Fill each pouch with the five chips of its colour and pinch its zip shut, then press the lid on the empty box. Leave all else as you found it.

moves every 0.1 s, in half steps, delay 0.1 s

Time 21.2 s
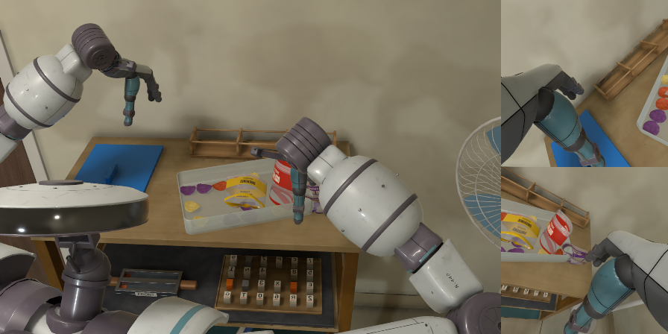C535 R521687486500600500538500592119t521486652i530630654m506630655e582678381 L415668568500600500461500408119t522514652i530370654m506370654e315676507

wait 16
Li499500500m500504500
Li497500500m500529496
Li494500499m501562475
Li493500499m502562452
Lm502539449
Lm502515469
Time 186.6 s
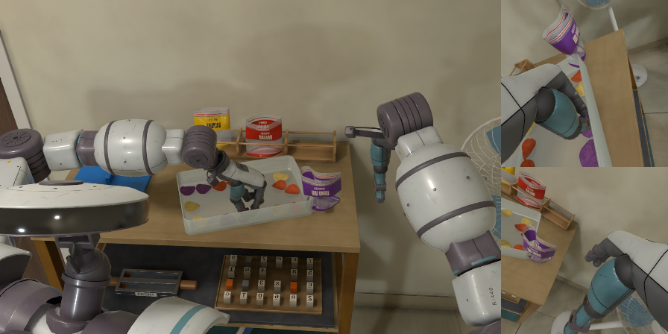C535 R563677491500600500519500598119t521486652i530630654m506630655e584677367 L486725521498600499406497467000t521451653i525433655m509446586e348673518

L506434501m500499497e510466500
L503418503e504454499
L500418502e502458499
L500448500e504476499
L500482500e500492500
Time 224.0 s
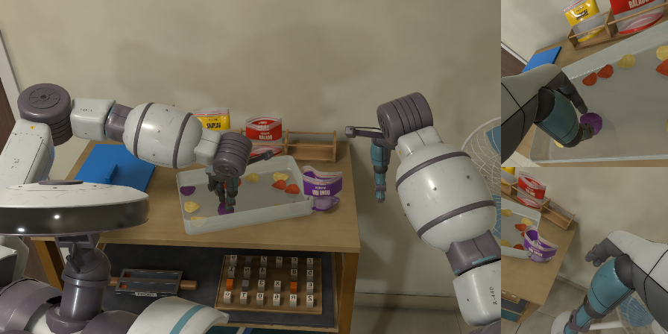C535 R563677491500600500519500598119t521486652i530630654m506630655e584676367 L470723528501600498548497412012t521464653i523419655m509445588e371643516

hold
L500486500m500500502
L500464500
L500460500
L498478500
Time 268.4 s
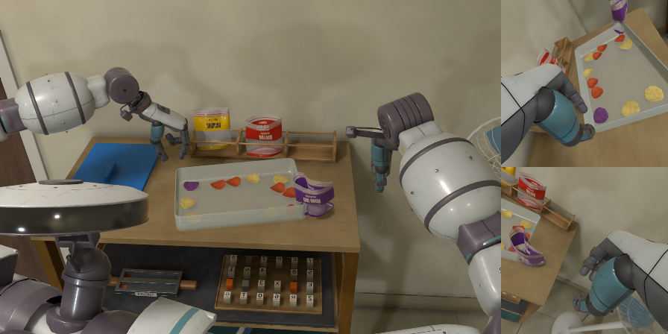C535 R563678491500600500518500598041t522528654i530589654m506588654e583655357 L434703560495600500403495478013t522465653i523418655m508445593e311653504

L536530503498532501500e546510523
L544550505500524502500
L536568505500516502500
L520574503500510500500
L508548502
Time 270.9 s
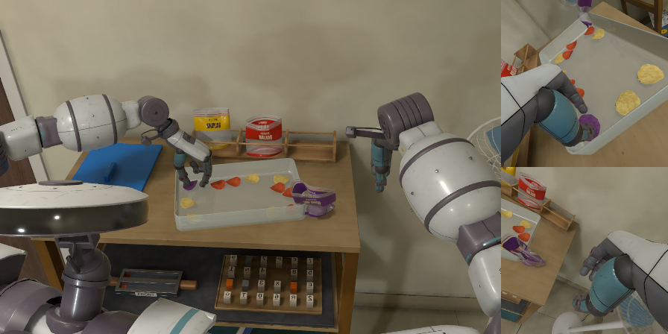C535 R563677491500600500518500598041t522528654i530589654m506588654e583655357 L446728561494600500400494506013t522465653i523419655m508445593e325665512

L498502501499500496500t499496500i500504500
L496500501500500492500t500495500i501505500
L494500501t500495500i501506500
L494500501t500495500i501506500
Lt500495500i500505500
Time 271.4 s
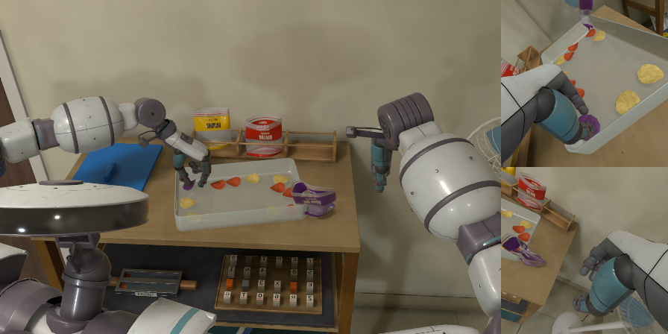C535 R563677491500600500518500598041t522528654i530589654m506588654e583655357 L446728561497600500400497506006t522460653i524423655m508445593e323666511

L498500500t500495500i500505500
Lt500495500i501505500
L496500501t500495500i501506500
L496500501t500499500i500503500
Lt500496498i500505498m501500498
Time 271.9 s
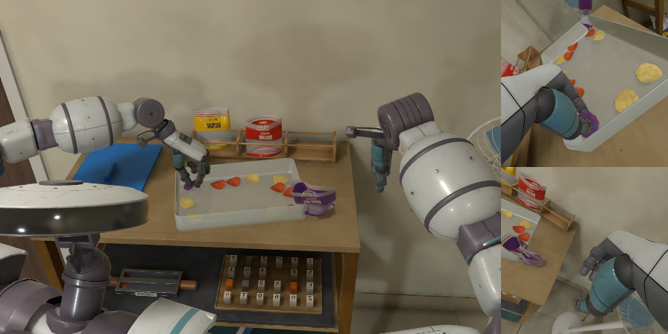C535 R563677491500600500518500598041t522528654i530589654m506588654e583655357 L445728561497600501400497506000t522454654i525430656m508445593e322667511

L498500500t501495498i501505498m501501496
L500498500t501492498i501507498
L500496500m500500496
L500496500m500500496
L500494500t501495499m500500496
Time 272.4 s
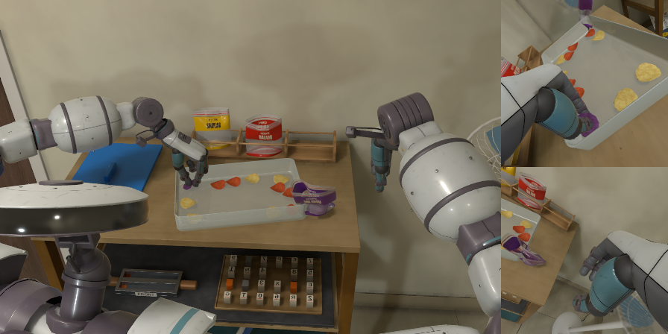C535 R563677491500600500518500598041t522528654i530589654m506588654e583655357 L444727561497600500400497506000t522452653i525432655m509446589e322666511

L502492500m500500496
L506486499e506486501
L510476500m500499497
L510454500
L506436499
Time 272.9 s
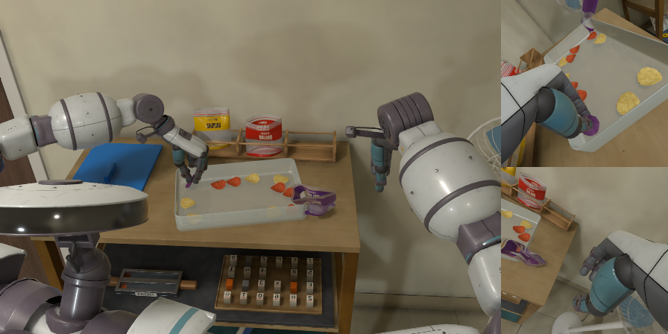C535 R563677491500600500518500598041t522528654i530589654m506588654e583655357 L445724561497600501400497506000t522452653i525434655m509445583e323664511

L504416499e506468499
L500416500e503460497
L500446500
hold
hold
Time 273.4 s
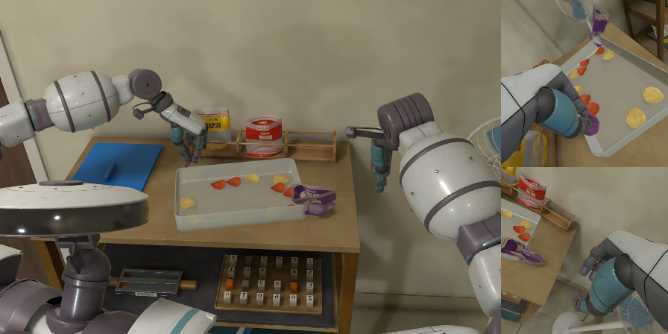C535 R563677491500600500518500598041t522528654i530589654m506588654e583656357 L446705560497600501400497506000t522452653i525434655m509445582e324656510

hold
hold
hold
L526488486496488493500
L552478473493476488500
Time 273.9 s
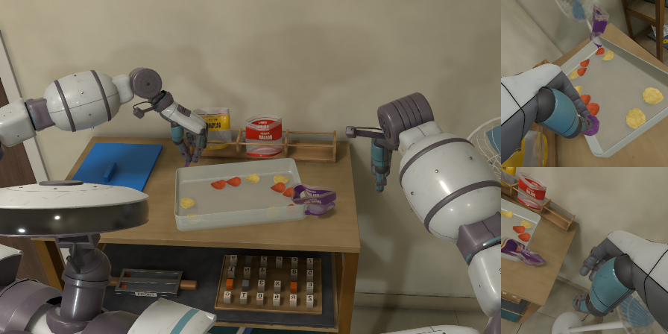C535 R563677491500600500518500598041t522528654i530589654m506588654e583656357 L447705560498600500400498505000t522452653i525434655m509445582e324657510

L566472465491470486500e506486501
L571470462490468483500e510480500
L572470460490466483500e507472498
L571470462490466483500e513470499
L571468462490466483500
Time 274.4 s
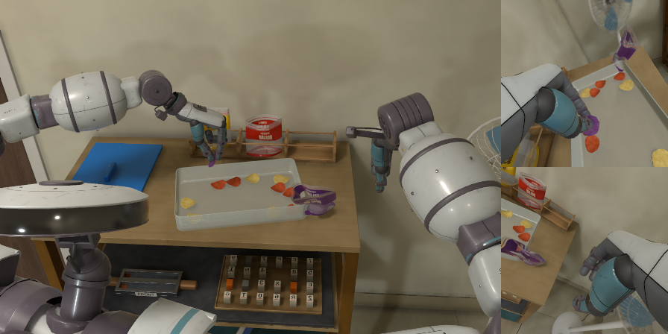C535 R563677491500600500518500598041t522528654i530589654m506588654e583656357 L466698550512599492404510476000t522452653i525434655m509445582e327652511

L572470460490466481500
L573470460490466481500
L572470460492466484500e532452497
L572470460492466484500e538448497
L572470460490466481500e539460499
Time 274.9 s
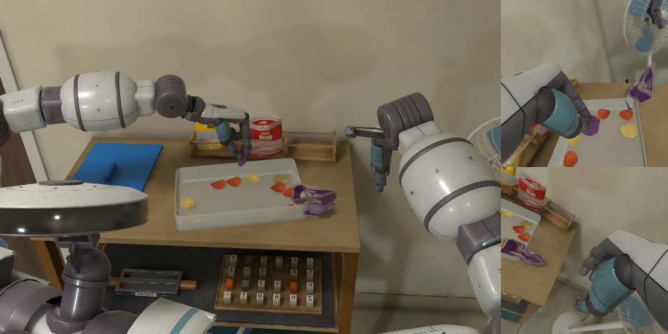C535 R563677491500600500518500598041t522528654i530589654m506588654e583656357 L486689540530595490419520446000t522452653i525434655m509445582e333643511

L564472464490466481500
L553478468492466484500
L550482471491468486500
L555484468491472486500e550496508
L567484463494480490500
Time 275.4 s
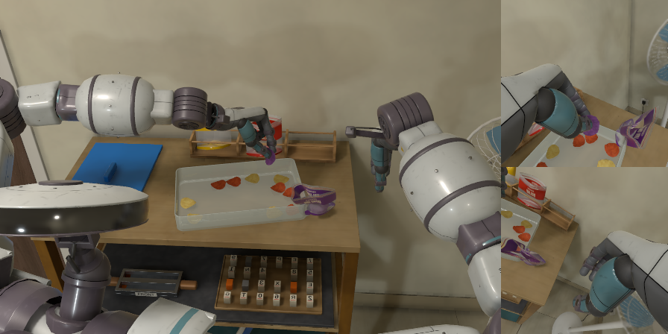C535 R563677491500600500518500598041t522528654i530589654m506588654e583655357 L503683531547588493442525422000t522452653i525434655m509445582e344637512

L576484457498486493500
L577488455497488495500e581492505
L572492458497490495500e578488500
L565500460497490495500e572498501
L554512464497490495500e563512503
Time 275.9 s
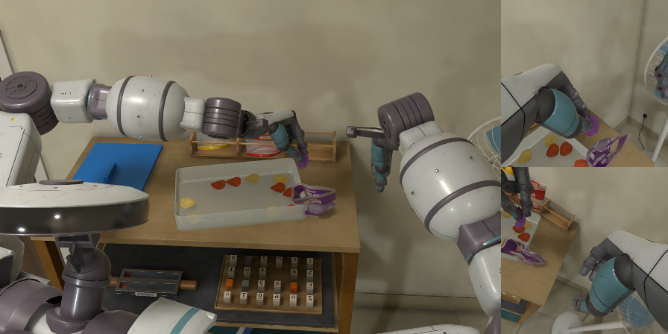C535 R563677491500600500518500598041t522528654i530589654m506588654e583655357 L522679519553585496453524415000t522452653i525434655m509445582e364634513

L531526475499492496500t502495498i501504498e540516504
L507538487e513518505
L493540494
L490538498
L494524499
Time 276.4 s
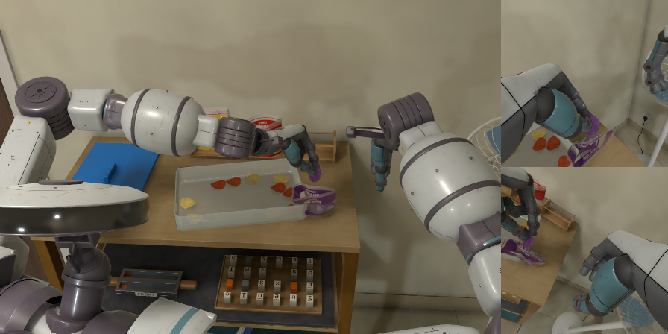C535 R563677491500600500518500598041t522528654i530589654m506588654e583655357 L527688515555584497458525413000t522451653i525433654m509445582e373638514

L500508498
hold
hold
hold
hold
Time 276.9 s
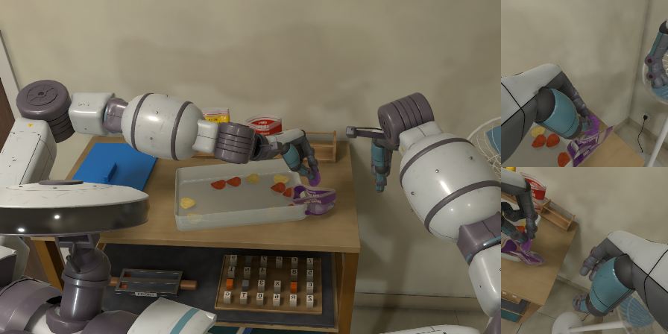C535 R563677491500600500518500598041t522528654i530589654m506588654e583655357 L527690514555584497458525413000t522451653i525433654m509445582e372641515

hold
hold
hold
hold
L497484497502500499500
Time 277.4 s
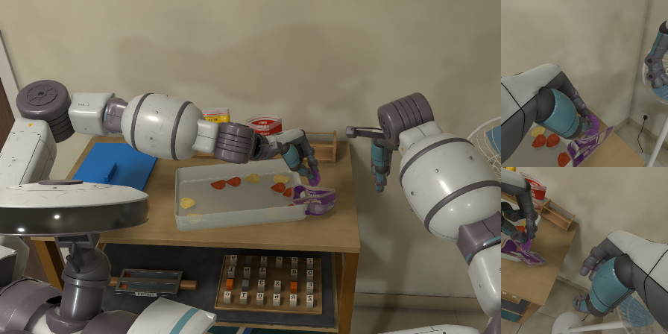C535 R563677491500600500518500598041t522528654i530589654m506588654e583655357 L527690514555584497458525413000t522451653i525433654m509445582e372641515

L496470493505498495500e495482495
L495476488515494489500e500496498
L494496484525490483500e502524507
L492508482528488480500e508538510
L493512480530488478500e512542511
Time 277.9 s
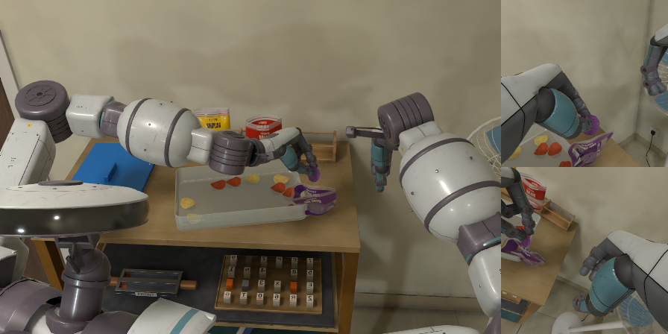C535 R563677491500600500518500598041t522528654i530589654m506588654e583655357 L526685512562578511465540415000t522451653i525433654m509445582e372641515

Re500500500 L493512478530488478500e520544509
Re500500500 L493512478530488478500e527544507
L493512480530488478500e534542504
L492514482528488478500e534542504
L495518486523490481500e534540502
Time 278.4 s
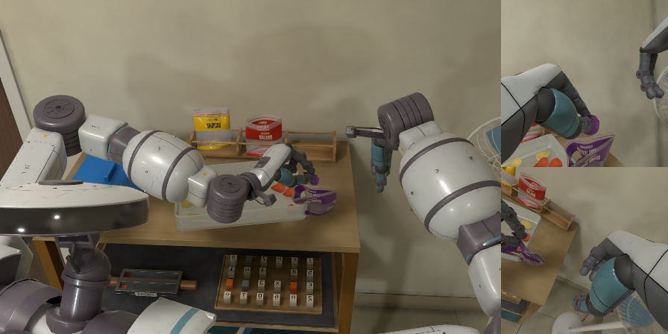C535 R563677491500600500518500598041t522528654i530589654m506588654e583655357 L524687508573558537484566427000t522451653i525433654m509445582e377652517

Re498494500 L496520491517492488500e524534502
L499514496510496494500e516520500
Le506504499
hold
hold
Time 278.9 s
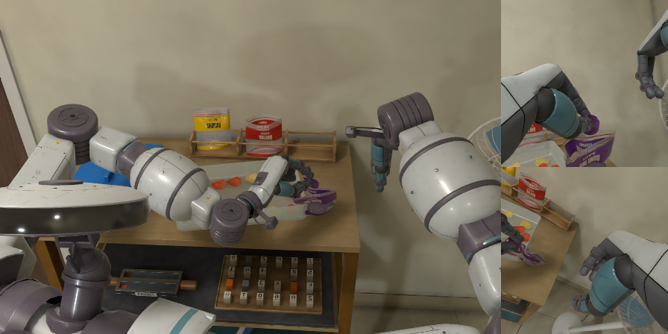C535 R563677491500600500518500598041t522528654i530589654m506588654e583655357 L523690507575548546493574434000t522451653i525433654m509445582e383658517

hold
hold
hold
hold
hold
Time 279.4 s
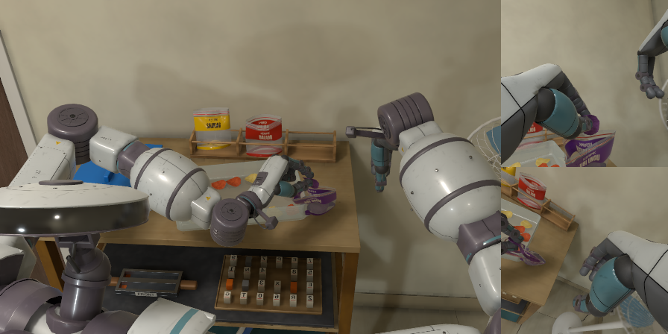C535 R563677491500600500518500598041t522528654i530589654m506588654e583655357 L523690507575548546493574434000t522451653i525433654m509445582e383658517

hold
hold
hold
hold
hold
L503502497500486500500
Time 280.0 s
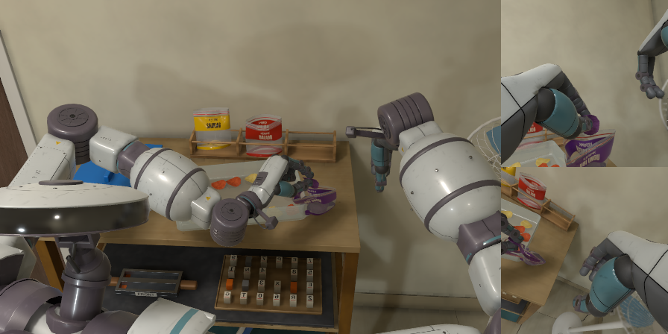C535 R563677491500600500518500598041t522528654i530589654m506588654e583655357 L523690507575548546493574434000t522451653i525433654m509445582e383658517

L506502493500474500500e562510490
L509504488500468500500e578512486
L509506490500468500500e578512482
L508510494500472500500
L505512497500476500500
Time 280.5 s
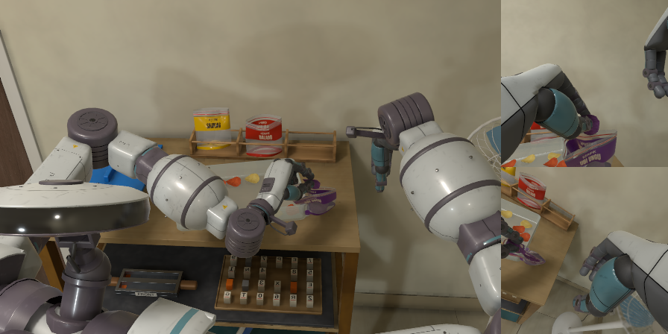C535 R563677491500600500518500598041t522528654i530589654m506588654e583654357 L524690506564548560507574433000t522451653i525433654m509445582e397660515

L504516501
L505518505
L501512504502498500500
hold
hold
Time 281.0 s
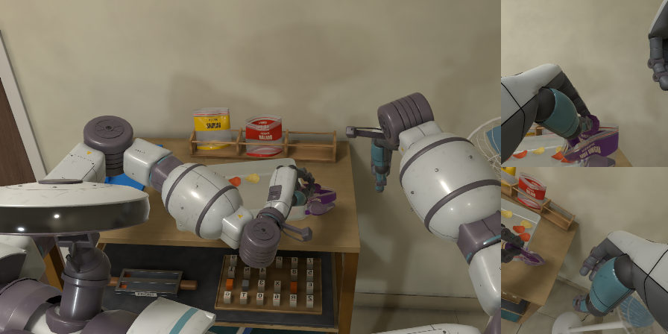C535 R563677491500600500518500598041t522528654i530589654m506588654e583654357 L525694506557548567514574435000t522451653i525433654m509445582e404665513

hold
hold
hold
hold
hold
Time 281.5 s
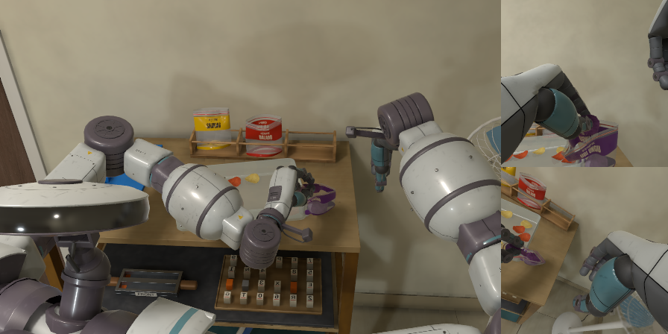C535 R563677491500600500518500598041t522528654i530589654m506588654e583654357 L525694506557548567514575435000t522451653i525433654m509445582e404665513

hold
hold
hold
hold
L505506505
L508512508e504500499
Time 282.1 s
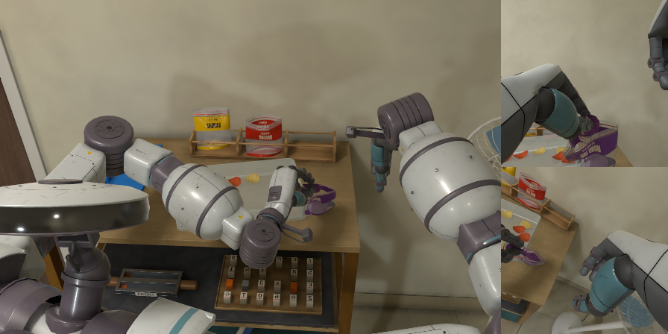C535 R563677491500600500518500598041t522528654i530589654m506588654e583654357 L525694506557548567514575435000t522451653i525433654m509445582e404665513

hold
hold
Lt499496499
hold
hold
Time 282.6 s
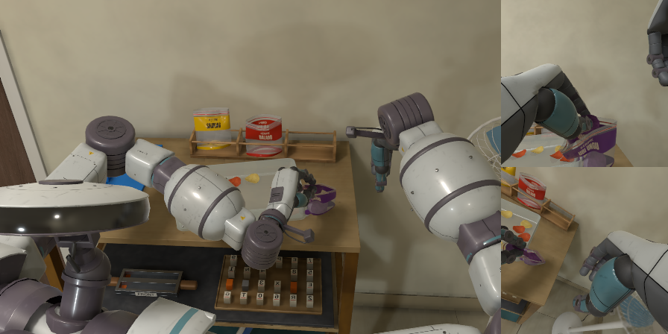C535 R563677491500600500518500598041t522528654i530589654m506588654e583655357 L526696507557548567514575435000t522452653i525433654m509445582e405665513

hold
hold
hold
Li500504499
Lt500500499i499499500m500501503
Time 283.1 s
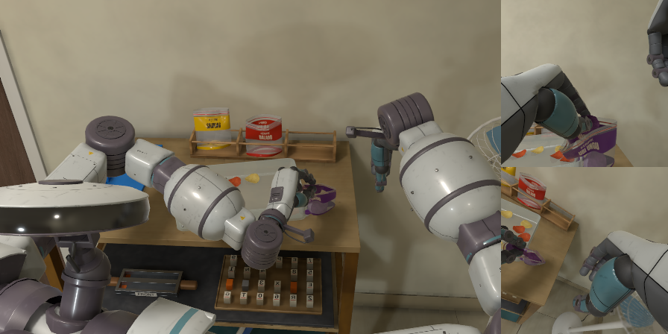C535 R563677491500600500518500598041t522528654i530589654m506588654e583655357 L526696507557548567514574435000t521452653i525433654m509445582e405665513

Lt500508500i499492500m500500507
Lt500512500i498487500m500501509
Lt500511501m500500507
hold
Lm500500502
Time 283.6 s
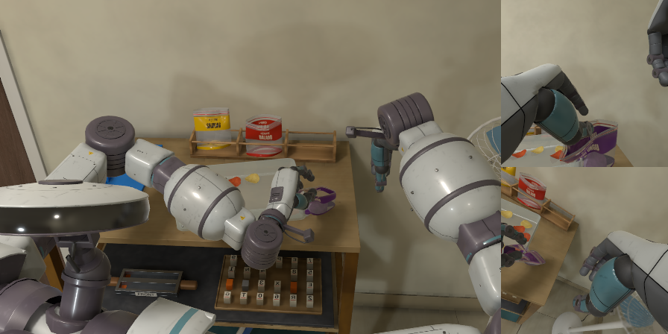C535 R563677491500600500518500598041t522528654i530589654m506588654e583655357 L526696507557548567514575435008t521462653i523422655m509446591e405665513

Li500499500
hold
hold
hold
hold
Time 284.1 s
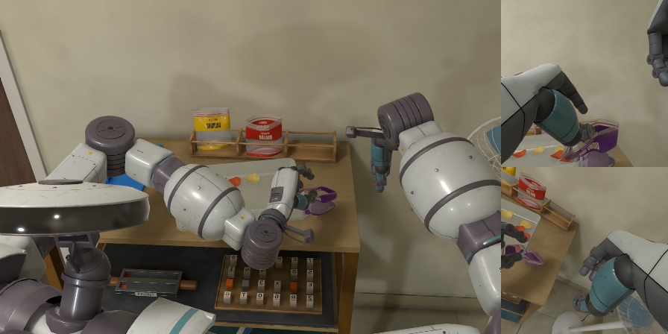C535 R563677491500600500518500598041t522528654i530589654m506588654e583655357 L526696507557548567514575435011t521464653i523420655m509446593e405665513

L500498500
L499488496
L498478493
L496474491
L496478493
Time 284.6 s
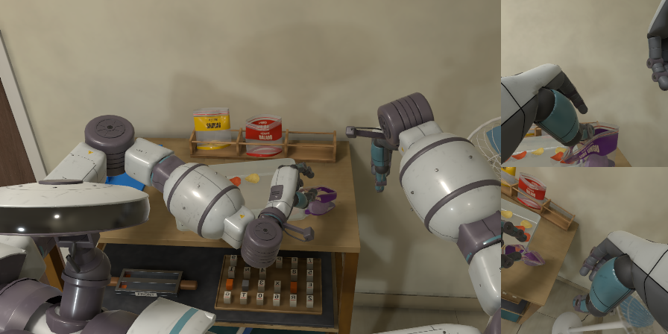C535 R563677491500600500518500598041t522528654i530589654m506588654e583655357 L526693507557548567514574435011t521465653i523420655m509446593e404664513

L499486496e500490500
L500496498e500492500
Le500496500
hold
hold
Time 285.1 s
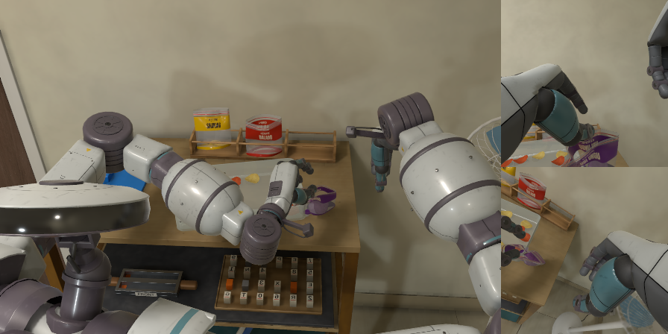C535 R563677491500600500518500598041t522528654i530589654m506588654e583655357 L525690506557548567514575435011t521465653i523420655m509446593e404662513

hold
hold
hold
hold
hold
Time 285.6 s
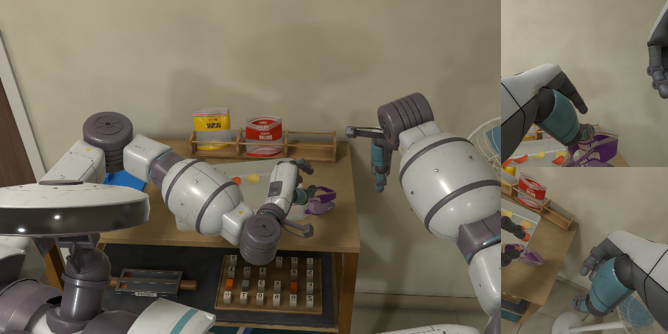C535 R563677491500600500518500598041t522528654i530589654m506588654e583655357 L525690505557548567514575435011t521465653i523420655m509446593e404662513

hold
hold
hold
hold
hold
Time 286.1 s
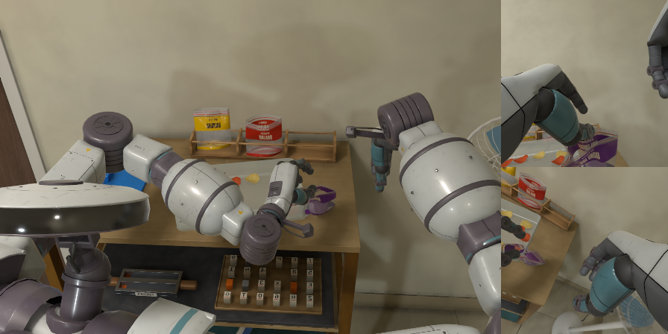C535 R563677491500600500518500598041t522528654i530589654m506588654e583655357 L525690505557548567514575435011t521465653i523420655m509446593e404662513

hold
hold
hold
hold
hold
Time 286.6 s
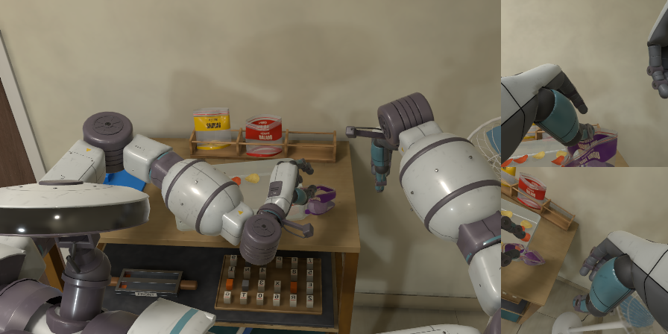C535 R563677491500600500518500598041t522528654i530589654m506588654e583655357 L525690505557548567514575435011t521465653i523420655m509446593e404662513

hold
hold
hold
hold
hold
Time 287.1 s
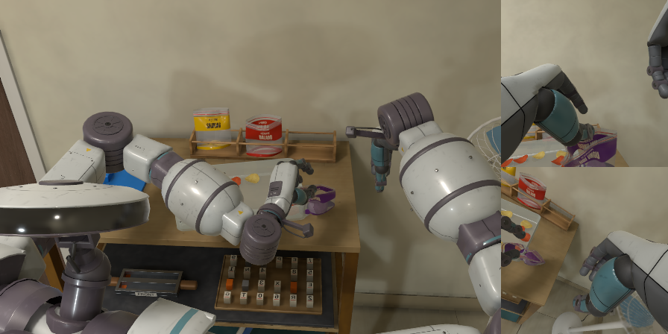C535 R563677491500600500518500598041t522528654i530589654m506588654e583655357 L525690505557548567514575435011t521465653i523420655m509446593e404662513

hold
hold
hold
hold
hold
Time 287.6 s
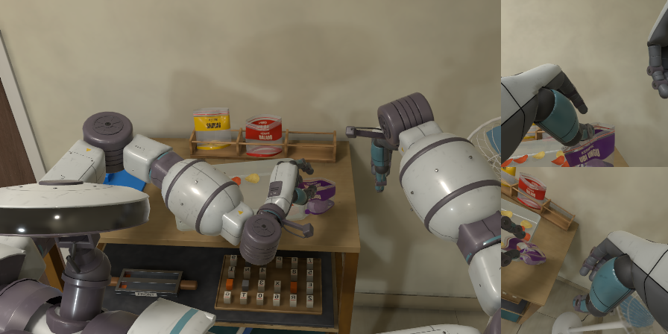C535 R563677491500600500518500598041t522528654i530589654m506588654e583655357 L525690505557548567514575435011t521465653i523420655m509446593e404662513

hold
hold
hold
hold
hold
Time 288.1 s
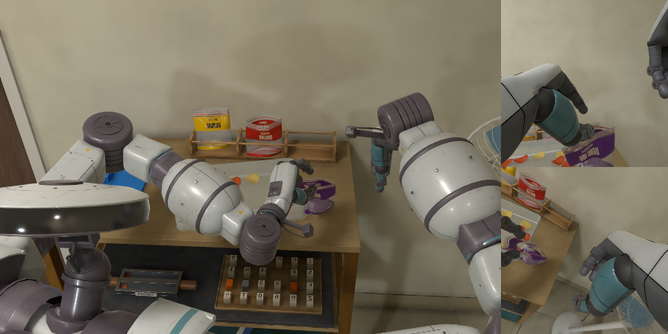C535 R563677491500600500518500598041t522528654i530589654m506588654e583655357 L525690505557548567514575435011t521465653i523420655m509446593e404662513

hold
hold
hold
hold
hold
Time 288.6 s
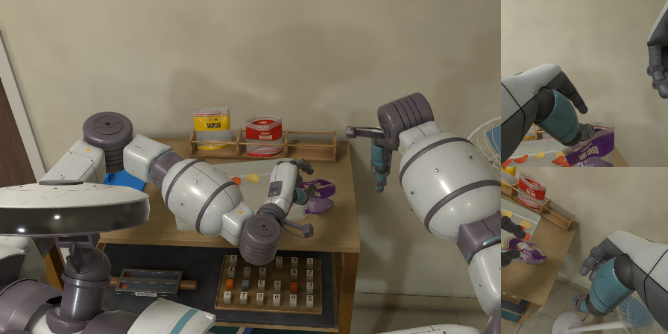C535 R563677491500600500518500598041t522528654i530589654m506588654e583655357 L525690505557548567514575435011t521465653i523420655m509446593e404662513

hold
hold
hold
hold
hold
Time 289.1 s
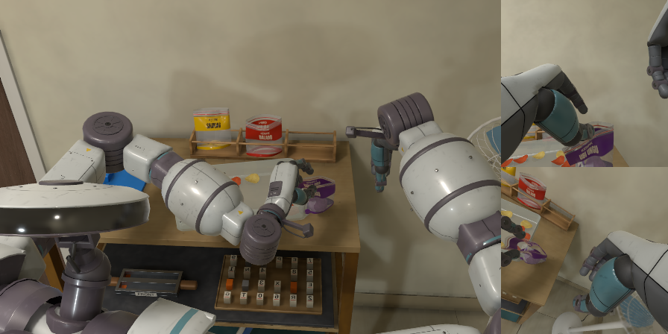C535 R563677491500600500518500598041t522528654i530589654m506588654e583655357 L525690505557548567514575435011t521465653i523420655m509446593e404662513

hold
hold
hold
hold
hold
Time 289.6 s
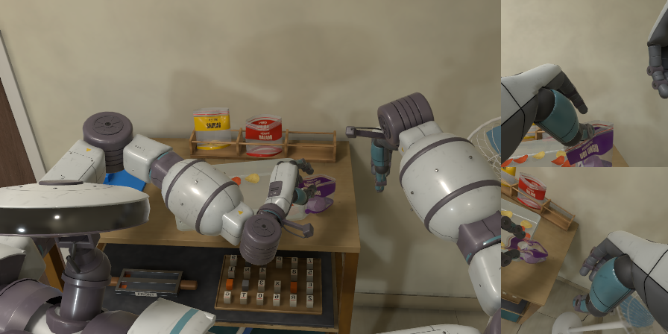C535 R563677491500600500518500598041t522528654i530589654m506588654e583655357 L525690505557548567514575435011t521465653i523420655m509446593e404662513

hold
hold
hold
hold
hold
